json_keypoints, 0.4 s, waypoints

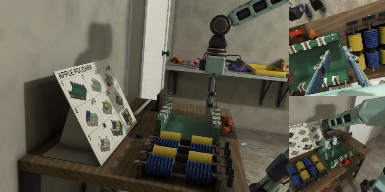R 464 216 147, 0 -1 -100, 9 100 -1, 39. Base. Camera 571 1194 400, 12 -96 -23, -99 -14 7
{"arm": {"points": [464.0, 217.8, 267.2, 461.2, 186.9, 147.6, 466.5, 245.8, 146.8]}, "base": [0.0, 0.0, 0.000]}

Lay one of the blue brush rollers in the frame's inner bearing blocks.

{"arm": {"points": [533.2, 341.7, 237.5, 531.0, 312.1, 117.5, 536.3, 371.0, 117.4]}, "base": [-0.1, -0.1, 0.000]}
